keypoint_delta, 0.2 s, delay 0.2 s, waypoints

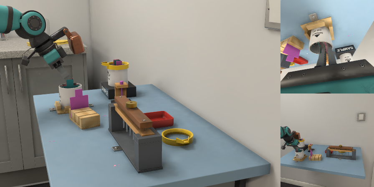R -252 301 1225, 48 86 15, -31 0 95, 8. Camera 1238, 0 28 96, 100 1 0

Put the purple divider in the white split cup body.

R511450489500500498496500506
